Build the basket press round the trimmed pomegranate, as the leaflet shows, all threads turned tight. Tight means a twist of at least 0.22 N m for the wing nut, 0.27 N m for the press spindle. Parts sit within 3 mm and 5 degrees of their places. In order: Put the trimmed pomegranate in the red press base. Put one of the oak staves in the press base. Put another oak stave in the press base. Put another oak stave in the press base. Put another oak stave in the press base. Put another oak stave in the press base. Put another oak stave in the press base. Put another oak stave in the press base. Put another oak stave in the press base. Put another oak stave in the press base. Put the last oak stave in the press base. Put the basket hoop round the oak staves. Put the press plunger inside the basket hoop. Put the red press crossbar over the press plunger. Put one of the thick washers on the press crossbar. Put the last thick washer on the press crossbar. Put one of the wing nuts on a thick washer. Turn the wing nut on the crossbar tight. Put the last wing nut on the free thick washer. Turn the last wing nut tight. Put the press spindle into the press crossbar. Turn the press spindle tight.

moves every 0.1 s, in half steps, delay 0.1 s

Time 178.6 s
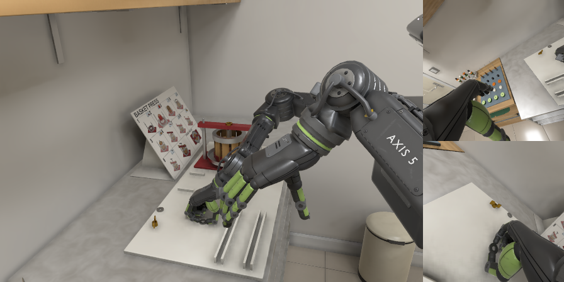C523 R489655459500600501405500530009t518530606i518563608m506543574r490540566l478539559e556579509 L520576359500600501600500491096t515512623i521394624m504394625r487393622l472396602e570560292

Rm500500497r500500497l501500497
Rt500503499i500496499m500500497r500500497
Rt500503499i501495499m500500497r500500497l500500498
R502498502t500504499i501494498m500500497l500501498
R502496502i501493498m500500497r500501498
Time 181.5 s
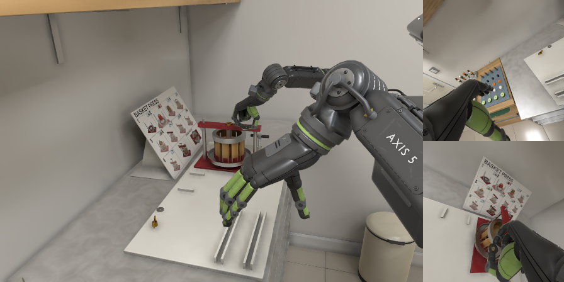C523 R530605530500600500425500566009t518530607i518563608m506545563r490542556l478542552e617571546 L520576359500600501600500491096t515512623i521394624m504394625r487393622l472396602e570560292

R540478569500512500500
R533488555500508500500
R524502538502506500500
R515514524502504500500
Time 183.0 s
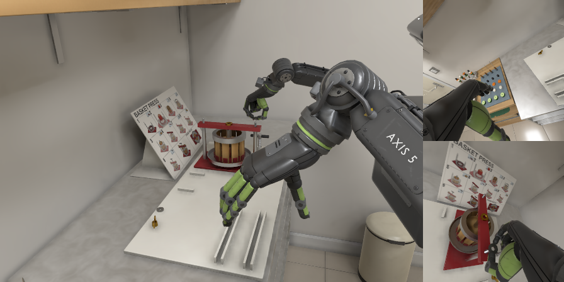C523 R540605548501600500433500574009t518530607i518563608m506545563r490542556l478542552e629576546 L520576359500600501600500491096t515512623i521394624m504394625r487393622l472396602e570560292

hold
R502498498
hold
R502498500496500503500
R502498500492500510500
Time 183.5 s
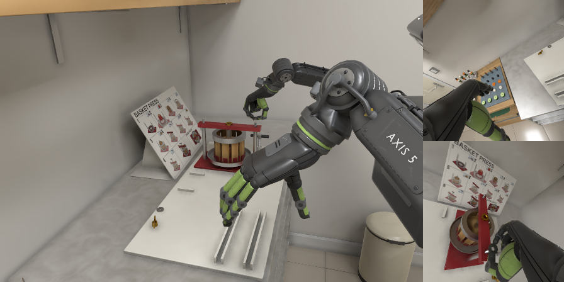C523 R540605548501600500433500574009t518530607i518563608m506545563r490542556l478542552e629576546 L520576359500600501600500491096t515512623i521394624m504394625r487393622l472396602e570560292

R504498501489500515500
R506498499489500515500
R504500499490500510500
R502508500495500505500e509512496
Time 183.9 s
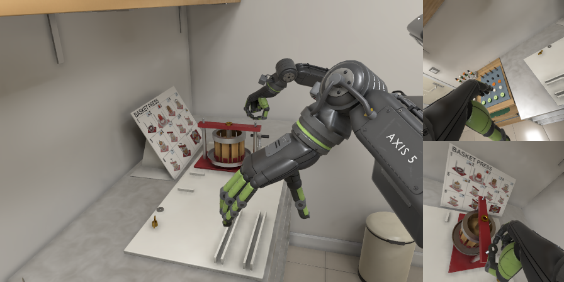C523 R540605548492599493433500574009t518530607i518563608m506545563r490542556l478542552e634578545 L520576359500600501600500491096t515512623i521394624m504394625r487393622l472396602e570560292

R502510498e506512499
hold
hold
R502498500
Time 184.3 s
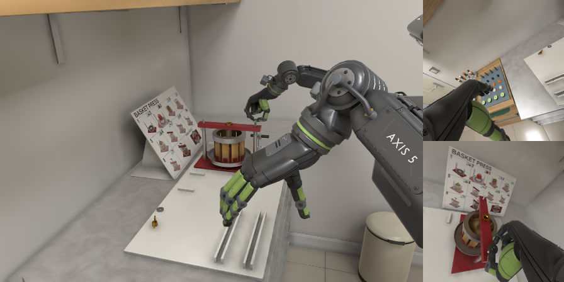C523 R540607548490599491433500574009t518530607i518563608m506545563r490542556l478542552e635580545 L520576359500600501600500491096t515512623i521394624m504394625r487393622l472396602e570560292

hold
R502502500
R502508498498500502500
R502512498
R500512498
R500512498
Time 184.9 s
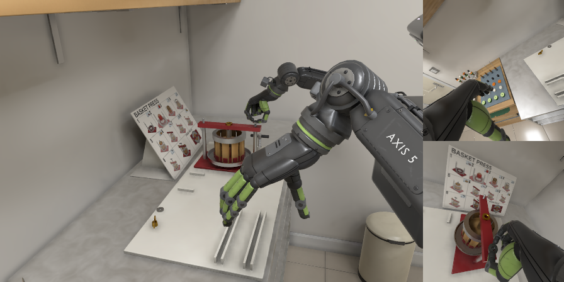C523 R540609548489599490433500574009t518530607i518563608m506545563r490542556l478542552e636581545 L520576359500600501600500491096t515512623i521394624m504394625r487393622l472396602e570560292

R502512498
R502510498
hold
hold
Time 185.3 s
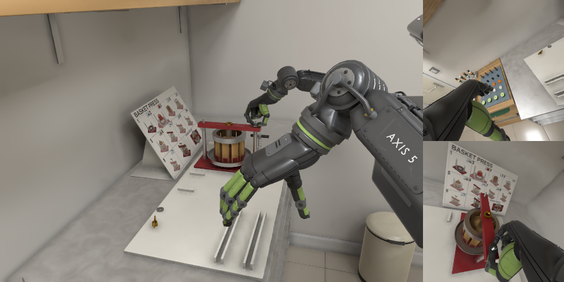C523 R540612548489599490433500574009t518530607i518563608m506545563r490542556l478542552e637581545 L520576359500600501600500491096t515512623i521394624m504394625r487393622l472396602e570560292

hold
R502494498t500505498i500495498
R502492498t501500500i500499500
Rt500498500i500502500
Rt499495501i500505500
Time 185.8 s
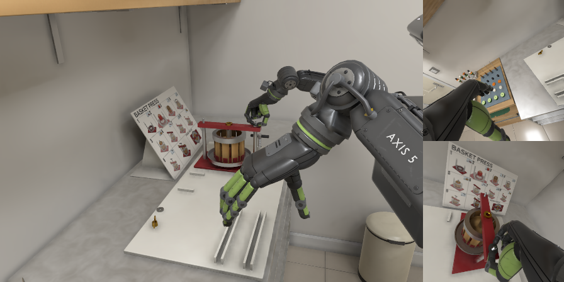C523 R540612548489599490433500574009t518530607i518563608m506545563r490542556l478542552e637581545 L520576359500600501600500491096t515512623i521394624m504394625r487393622l472396602e570560292

Rt499493501i499508500m500499503r500499502l500500502
Rt499495500m500500506r500499504
Rm500500506l501497504
Rt500500499m500500506r500499506l500499503
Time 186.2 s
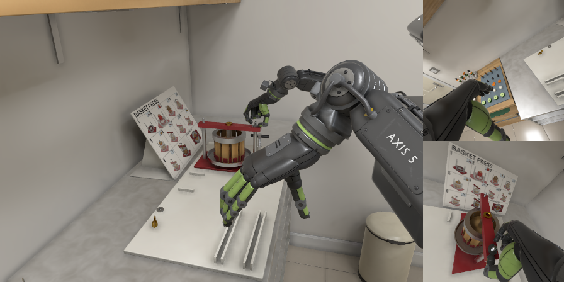C523 R540611548489599490433500574019t517523608i517570608m506544566r490541558l478542553e636581545 L520576359500600501600500491096t515512623i521394624m504394625r487393622l472396602e570560292

R502486500m500499505l501498504
R502470498m500499504r500499505
R496462493500496500500r500500502l501499503
R489462488502494500500r500500501
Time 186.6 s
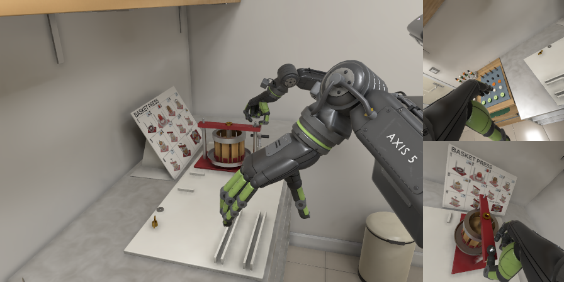C523 R540609548489599490433500574019t517523607i517571608m506543573r490540565l479539558e636580545 L520576359500600501600500491096t515512623i521394624m504394625r487393622l472396602e570560292

R468474472502488498500
R443492450502482498500
R426512437504476497500
R421522432504474497500
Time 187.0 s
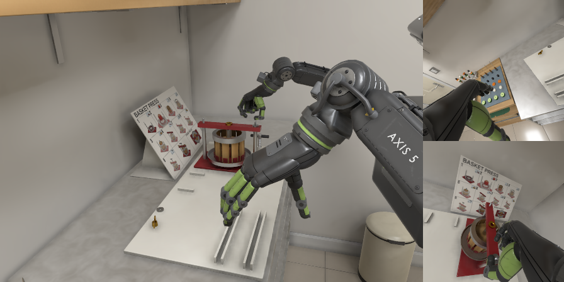C523 R533604542491599490426500567019t517523607i517571608m506543574r490540566l479539559e628576546 L520576359500600501600500491096t515512623i521394624m504394625r487393622l472396602e570560292

R421528430502474498500
R423530430502474500500e425468491
R423532430504472499500
R423530432504474499500
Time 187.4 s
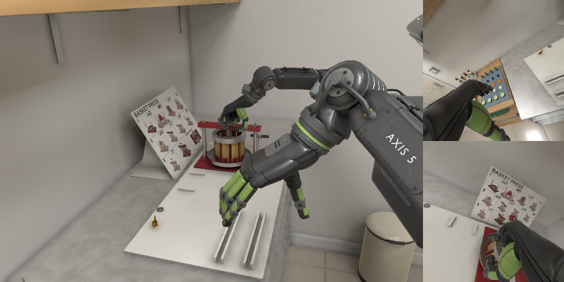C523 R515610528496599491414501552019t517523607i517571608m506543574r490540566l479539559e611569545 L520576359500600501600500491096t515512623i521394624m504394625r487393622l472396602e570560292

R425534431504474499500
R423536432502474502500
R424538434502474502500
R426538435504472501500
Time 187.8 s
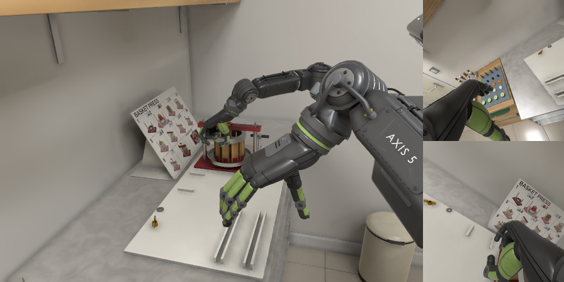C523 R498618513498600493406501533019t517523607i517571608m506543574r490540566l479539559e593566539 L520576359500600501600500491096t515512623i521394624m504394625r487393622l472396602e570560292

R425538433504472501500e417500451
R424538434504474501500e418506445
R424538436504474501500
R426542435502474502500
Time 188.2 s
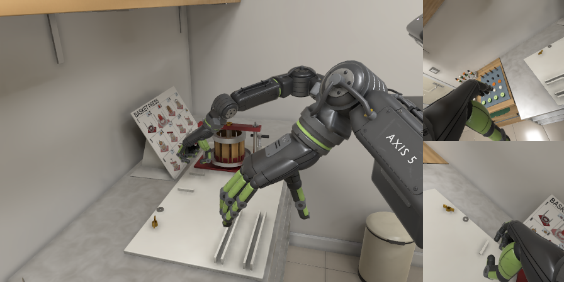C523 R481627499500600496401501513019t517523607i517571608m506543574r490540566l479539559e574566529 L520576359500600501600500491096t515512623i521394624m504394625r487393622l472396602e570560292

R426546437502474502500
R429548439504474501500
R434550444505474503500
R439550449505476503500
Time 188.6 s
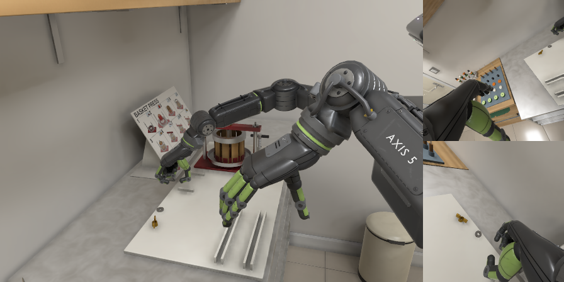C523 R465637485502600498400502493019t517523607i517571608m506543574r490540566l479539559e559574514 L520576359500600501600500491096t515512623i521394624m504394625r487393622l472396602e570560291

R456546464503482504500
R476536482502488502500
R493518497500494502500
R500504502
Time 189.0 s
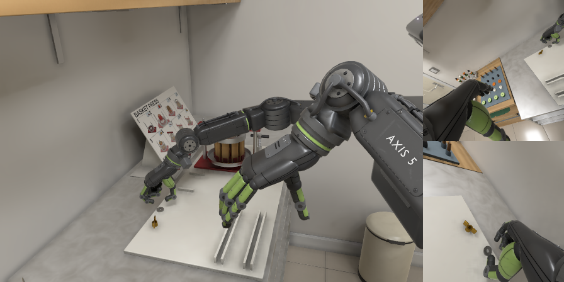C523 R455648477501600501402502479019t517523607i517571608m506543574r490540566l479539559e550584499 L520576359500600501600500491096t515512623i521394624m504394625r487393622l472396602e570560291

hold
hold
hold
hold
hold
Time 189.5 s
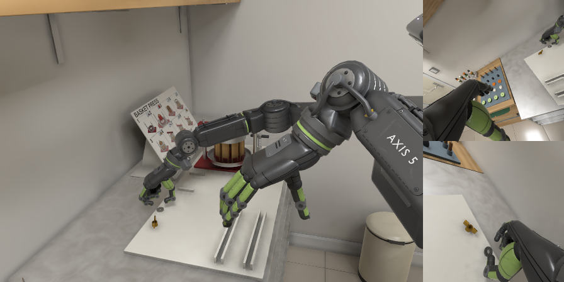C523 R454649477501600501402501478019t517523607i517571608m506543574r490540566l479539559e550585498 L520576359500600501600500491096t515512623i521394624m504394625r487393622l472396602e570560291

R505496503
hold
hold
hold
R502510502
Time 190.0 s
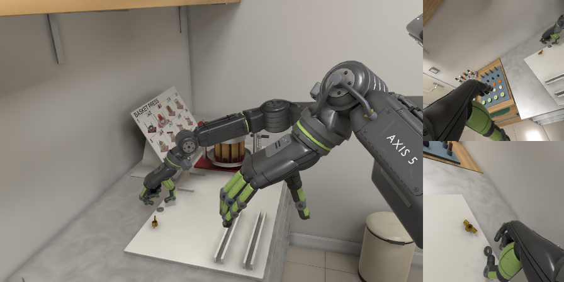C523 R454648477501600501402501478019t517523607i517571608m506543574r490540566l479539559e550585499 L520576359500600501600500491096t515512623i521394624m504394625r487393622l472396602e570560291

R502522502
R504528499
R504526501t500505500i500495500
R504516501
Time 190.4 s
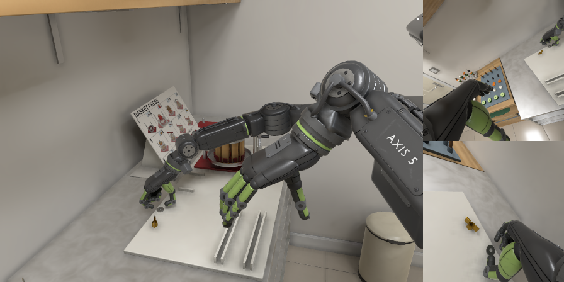C523 R454653477501600501402501478019t517523607i517571608m506543574r490540566l479539559e550587497 L520576359500600501600500491096t515512623i521394624m504394625r487393622l472396602e570560291

R502508502i500495500
R502502502i500495500
Rt500501500i500495500
Rt501502500i501495500
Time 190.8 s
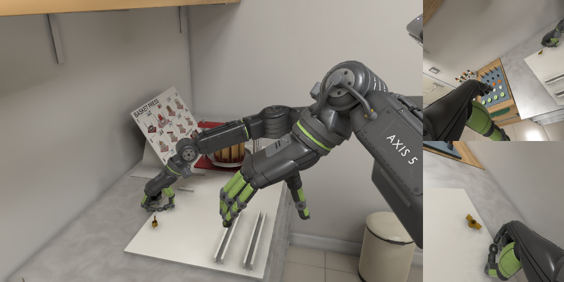C523 R454655477500600501402501478011t517528607i517565608m506543574r490540566l479539559e550589496 L520576359500600501600500491096t515512623i521394624m504394625r487393622l472396602e570560291

Rt501503500i501495500
Rt500501499i500498499
Rt500504497i501495497m500500498r500500498l500501498
Rt500505497m500500497r500500497l501500497
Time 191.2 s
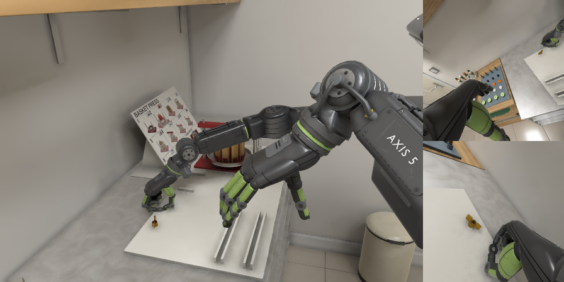C523 R454655477500600501402501478009t518529607i518562608m506543574r490540566l479539559e550589496 L520576359500600501600500491096t515512623i521394624m504394625r487393622l472396602e570560291

Rt500503498i501496498m500500497l501500497
Rt500503498m500500497r500500497l500500498
Rt500504498i500495498m500500497r500500497l500501498
Ri501494498m500500497l500501498
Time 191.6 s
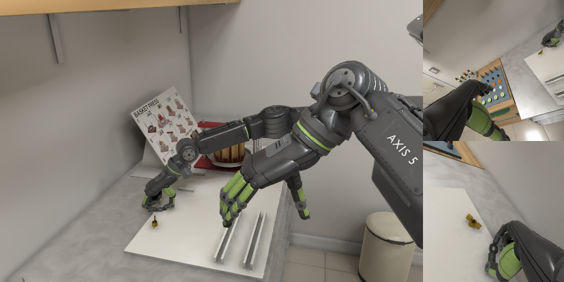C523 R454655477501600501402501478009t518530606i518563607m506543570r490540562l479539556e550589496 L520576359500600501600500491096t515512623i521394624m504394625r487393622l472396602e570560291

R504496501t500505497i501493497m500500497r500501498l501501498
R504494501
R502492502t501508496i502491496m500501498r500501498l500501498
R502490502
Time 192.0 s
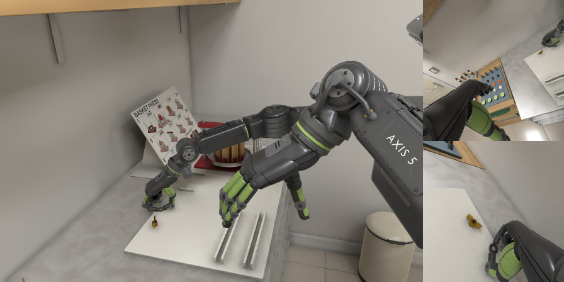C523 R455655477501600501402501478008t517530607i518563607m506543566r490541560l479541553e550589497 L520576359500600501600500491096t515512623i521394624m504394625r487393622l472396602e570560291

R502484500i501490496m500501498r500501498l500501498
R504478501e498480502
R505472503500502500500e501474506
R506462511500506500500m500501499r500501498e503476514
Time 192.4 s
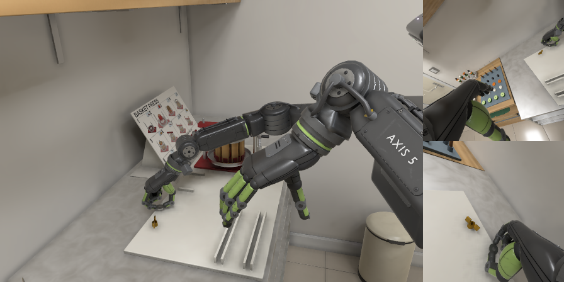C523 R455652477501600501402501478009t518530607i518562608m506545564r490542557l478542551e550587497 L520576359500600501600500491096t515512623i521394624m504394625r487393622l472396602e570560291

R517448533500512500500
R526434558500518500500
R534430577500520500500
R537434584500522500500
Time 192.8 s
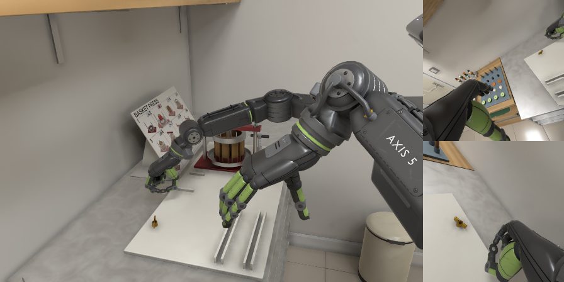C523 R458640486500600501401500488009t518530607i518562608m506546563r490543556l478542551e553579506 L520576359500600501600500491096t515512623i521394624m504394625r487393622l472396602e570560291

R538438588500524498500
R538438590500524498500e542464549
R538440590500522500500e546464546
R539442592500522500500e543470540
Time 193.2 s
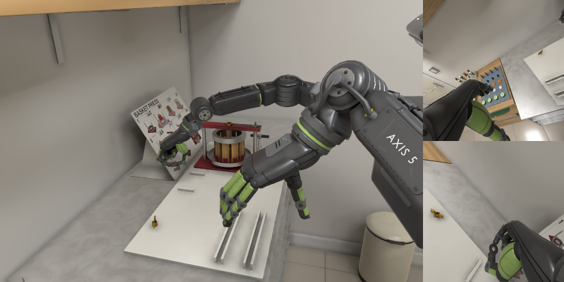C523 R466627505500600501400500506009t518530607i518562608m506546563r490543556l478542551e563570519 L520576359500600501600500491096t515512623i521394624m504394625r487393622l472396602e570560291

R539444592500522498500
R539444594500524500500
R539446594500524500500
R539448594502522500500
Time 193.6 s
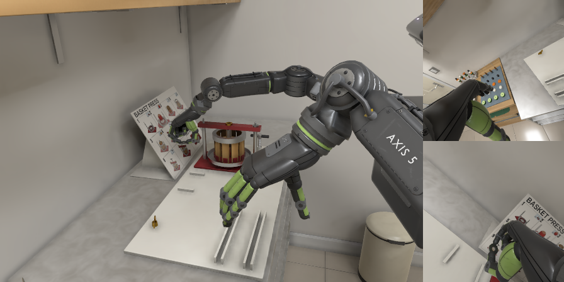C523 R474615525500600500403500524009t518530607i518562608m506546563r490543556l478542551e573565527 L520576359500600501600500491096t515512623i521394624m504394625r487393622l472396602e570560291

R539450594502522500500e530482518
R539452594500524500500e527482515
R539454592500524500500e523486512
R538460588500520500500
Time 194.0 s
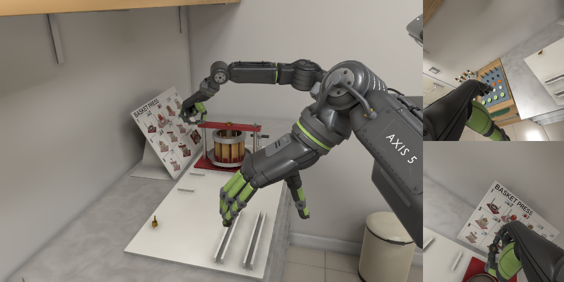C523 R483605546500600500408500540009t518530607i518562608m506546563r490543556l478542551e580561532 L520576359500600501600500491096t515512623i521394624m504394625r487393622l472396602e570560292

R534470577500518500500
R527484562502514500500
R519498543502510500500
R514512528500508500500
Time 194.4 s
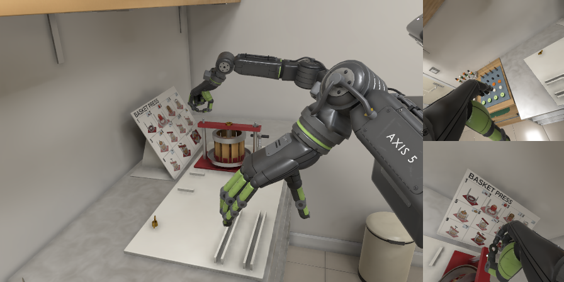C523 R489600562501600500414500551009t518530607i518562608m506546563r490543556l478542551e584561534 L520576359500600501600500491096t515512623i521394624m504394625r487393622l472396602e570560292

R509520513500506500500
R504522501
R502512498
R502502498
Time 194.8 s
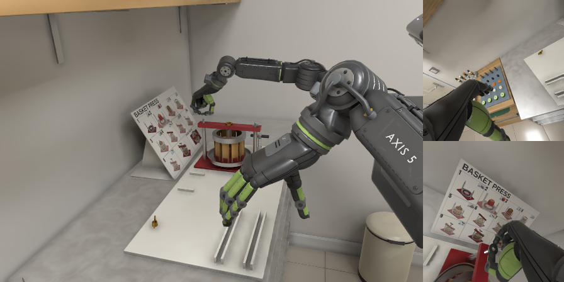C523 R490605565501600500416501554009t518530607i518562608m506546563r490543556l478542551e585563535 L520576359500600501600500491096t515512623i521394624m504394625r487393622l472396602e570560292

hold
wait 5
R501496496t499508496
hold
hold
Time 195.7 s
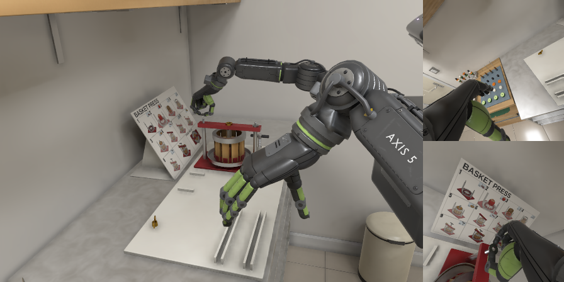C523 R490605564501600500416501554009t518530607i518562608m506546563r490543556l478542551e585563535 L520576359500600501600500491096t515512623i521394624m504394625r487393622l472396602e570560292

hold
R504498499495500503500
R504500499489500506500
R504504499493500505500
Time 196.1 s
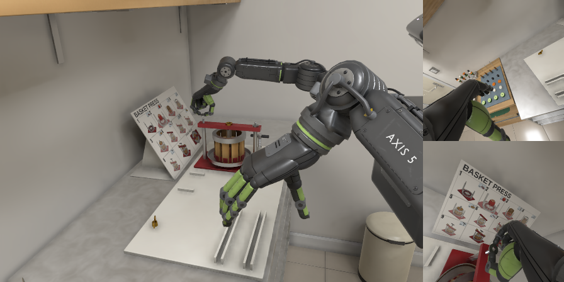C523 R490605564499600497416501554009t517530607i518562608m506546563r490543556l478542551e585563536 L520576359500600501600500491096t515512623i521394624m504394625r487393622l472396602e570560292

R504508497
R502506498
hold
hold
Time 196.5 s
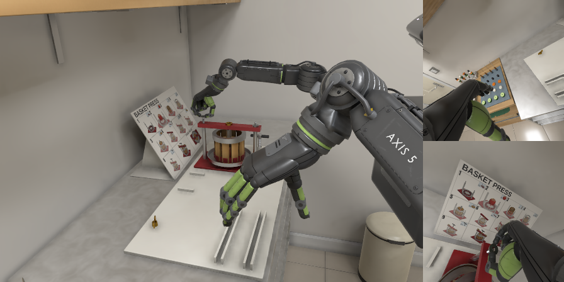C523 R490607564498600495416500554009t517530607i518562608m506546563r490543556l478542551e586564536 L520576359500600501600500491096t515512623i521394624m504394625r487393622l472396602e570560292

hold
R504502497498500500500
R502510498
R502514500
R502514500
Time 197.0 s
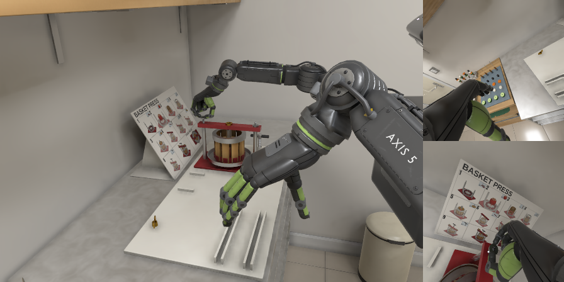C523 R490608564497600494416501554009t517530607i518562608m506546563r490543556l478542551e586565536 L520576359500600501600500491096t515512623i521394624m504394625r487393622l472396602e570560292

R504512497
R504510497
hold
R502500500
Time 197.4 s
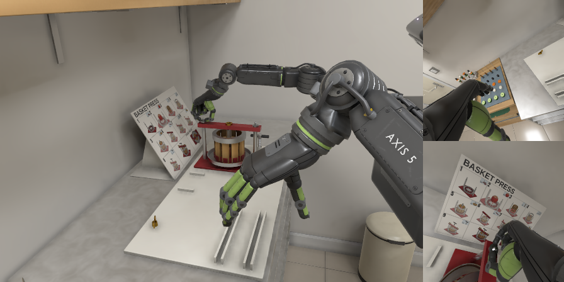C523 R490611564497600494416501554009t517530607i518562608m506546563r490543556l478542551e587566537 L520576359500600501600500491096t515512623i521394624m504394625r487393622l472396602e570560292

hold
hold
R502494498t500506497i501493497
R502490498t500502499i500497499
R504480497t500499500i500501500e502490498
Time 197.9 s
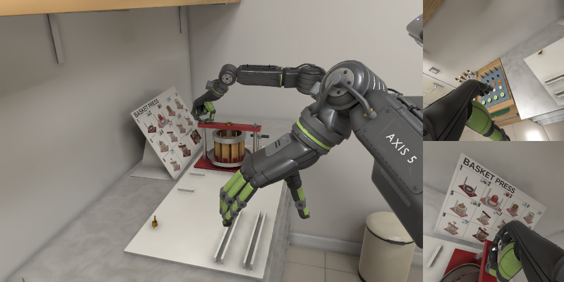C523 R490612564498600494416501554009t517530607i518562608m506546563r490543556l478542551e587566537 L520576359500600501600500491096t515512623i521394624m504394625r487393622l472396602e570560292

R504470497t500496500i500503500e499484496
R502456498t499494501i499506499
R502448498t500494500i499507499m500499505r500500503l501498502
R502450498t500497499i499505500m500498507r500499504l500498505
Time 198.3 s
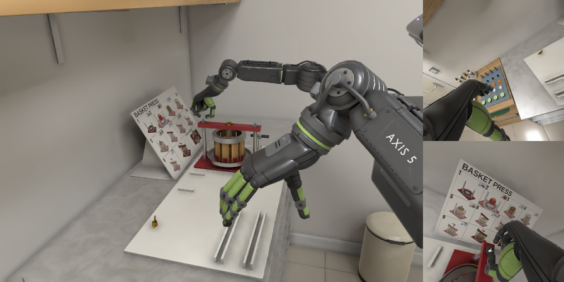C523 R490606564497600494416501554015t517526607i517566608m506546563r490543556l478542551e586564536 L520576359500600501600500491096t515512623i521394624m504394625r487393622l472396602e570561292

R502464498m500498508r500498507l501498505
R502480498m500500505r500499504l500499502
Rm500500504r500500503l500500502
Rr500500502l500500502
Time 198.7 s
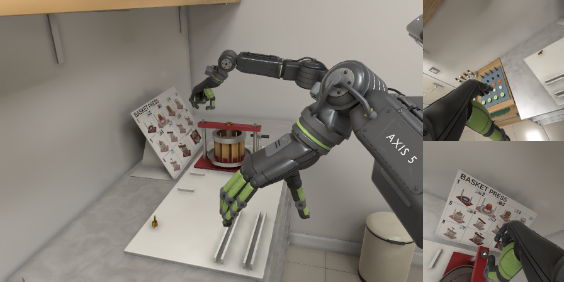C523 R490599564497600494416501554019t517523606i517570608m506543572r490541562l479539556e585561535 L520576359500600501600500491096t515512623i521394624m504394625r487393622l472396602e570561292

hold
Rr500500502
Rt501498504i499504505r500500502
Rt501489513i498514514r500499501
Rt502477517i498526516r500499501l500500501
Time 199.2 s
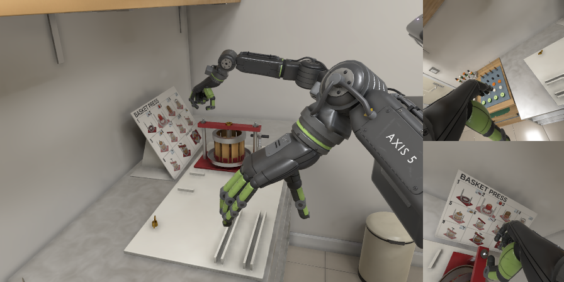C523 R490599564497600494416501554022t517522609i516574612m506543574r490541565l479539558e585561535 L520576359500600501600500491096t515512623i521394624m504394625r487393622l472396602e570561292

Rt498470511i500528508
Rt498477504l500500501
Rt498488500i501507499
Rt499496499
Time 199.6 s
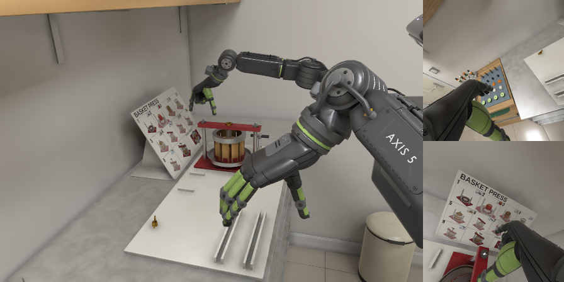C523 R490599564497600494416501554069t516490624i515604624m506543574r490540566l478539559e585561535 L520576359500600501600500491096t515512623i521394624m504394625r487393622l472396602e570561292

hold
Rt499507501i500496501
R497500484500498502500t500516501i500489501
R491506467500494500500t500515501i500487501
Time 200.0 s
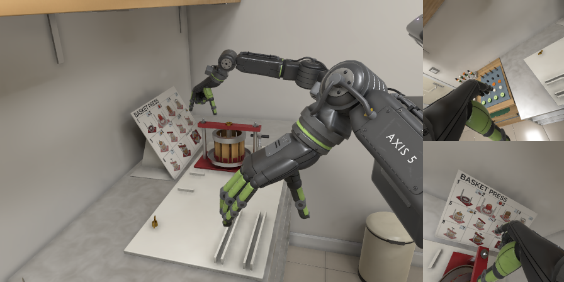C523 R490599564497600494416501554065t515493624i515602625m506543574r490540566l478539559e585561535 L520576359500600501600500491096t515512623i521394624m504394625r487393622l472396602e570561292

R482516438502490500500t500511500i500487500
R473526414502486500500t500512500i500487500e486500493
R467530398502484500500t500513500i500487500e479498488
R467530394502484500500t500512500i500487500e470500484
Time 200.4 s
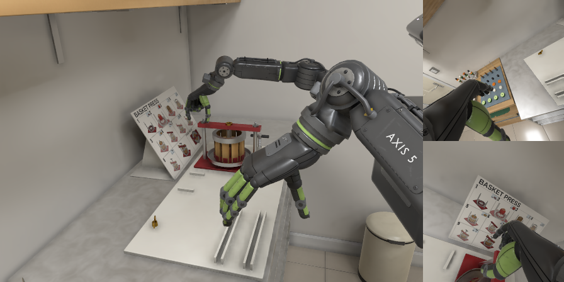C523 R485603549498600495411500546038t515510625i515584625m506543574r490540566l478539559e584562535 L520576359500600501600500491096t515512623i521394624m504394625r487393622l472396602e570560292

R467532396502484500500t500510500i500488500e465504480
R467530396502484500500t500508500i500488500e465504476
R467532396502484500500t500509500i500496500e458508472
R467532396500484498500t500503500i500495500e456504466
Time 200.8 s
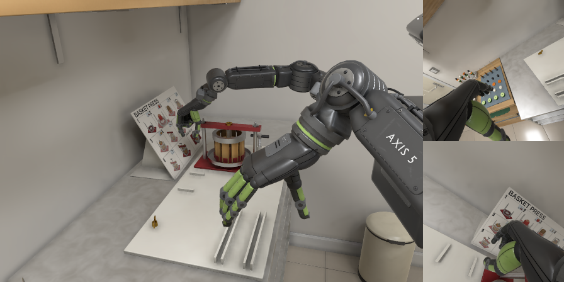C523 R477611527499600497406500535018t515523625i515569625m506543574r490540566l478539559e578562531 L520576359500600501600500491096t515512623i521394624m504394625r487393622l472396602e570560292

R467532396500484500500t500504500
R465532397502484500500t500503499i500495499
R467536398502484500500t500502500i500499500
R466534399502484500500t500505499i500495499m500500499r500500499
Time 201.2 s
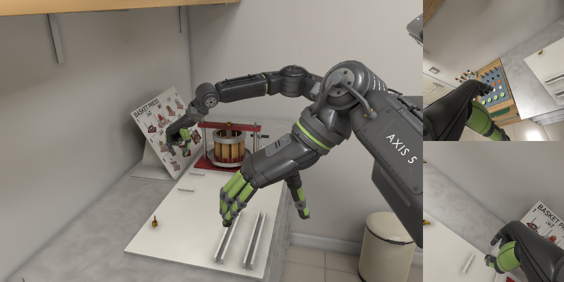C523 R469618505500600498403501524011t515528624i516565625m506543574r490540566l478539559e567563523 L520576359500600501600500491096t515512623i521394624m504394625r487393622l472396602e570560291

R466536401502484502500t499500500i499500500m500500501r499500500e452512442
R468538400502484502500t500499500m500500501
R468538402500484502500
R468542402500482500500t500499500
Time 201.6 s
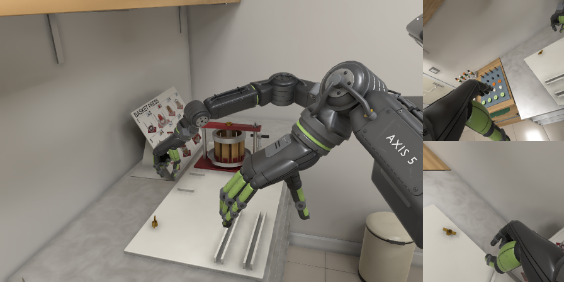C523 R461627483500600500401501512010t515529624i515564625m506543575r490540566l478539559e557567510 L520576359500600501600500491096t515512623i521394624m504394625r487393622l472396602e570560291

R469546408502484500500
R473550416502486502500
R482544440500488502500
R491534467500492502500
